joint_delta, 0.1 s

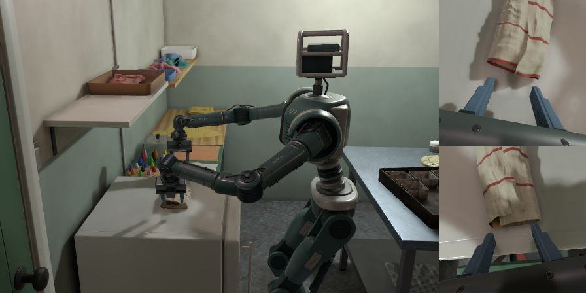R joints 75 20 -73 44 -78 82 100, 606 -115 63, -8 49 -87, 99 16 0, 56. L joints 60 42 -57 73 91 -79 -59, 562 219 60, 7 -49 -87, -99 -15 0, 56. Torso joints 407. Base. Camera 203 1672 773, 12 -94 -32, -99 -12 0

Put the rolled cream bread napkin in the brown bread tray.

R506498494510493500515504 B500500500
